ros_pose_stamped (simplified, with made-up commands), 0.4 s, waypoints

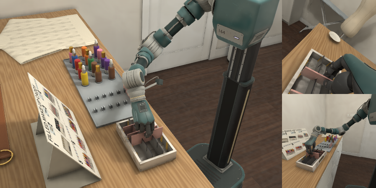R 568 31 85, 0 7 -100, 34 94 6, 0, tips 15 39 124, 23 52 126, 6 54 125, -10 43 56, -22 42 51. Base. Camera 1141 661 913, -52 -61 -60, -77 64 2
pose: {position: {x: 0.5680, y: 0.0308, z: 0.0855}, orientation: {x: -0.172, y: -0.985, z: -0.032, w: 0.005}}
gripper: {position: 0.0000}
thumb: {thumb_x: 0.0147, thumb_y: 0.0391, thumb_z: 0.1245}
index: {index_x: 0.0233, index_y: 0.0522, index_z: 0.1256}
middle: {middle_x: 0.0058, middle_y: 0.0540, middle_z: 0.1247}
ring: {ring_x: -0.0099, ring_y: 0.0431, ring_z: 0.0560}
little: {little_x: -0.0220, little_y: 0.0420, little_z: 0.0507}
base: {forward: 0.0000, left: 0.0000, turn_left: 0.000}

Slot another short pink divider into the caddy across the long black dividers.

pose: {position: {x: 0.5684, y: 0.0319, z: 0.0836}, orientation: {x: -0.165, y: -0.986, z: -0.034, w: 0.008}}
thumb: {thumb_x: 0.0157, thumb_y: 0.0481, thumb_z: 0.1220}
index: {index_x: 0.0225, index_y: 0.0473, index_z: 0.1238}
middle: {middle_x: 0.0056, middle_y: 0.0502, middle_z: 0.1228}
ring: {ring_x: -0.0101, ring_y: 0.0429, ring_z: 0.0559}
little: {little_x: -0.0216, little_y: 0.0420, little_z: 0.0506}
base: {forward: -0.0001, left: -0.0001, turn_left: 0.000}
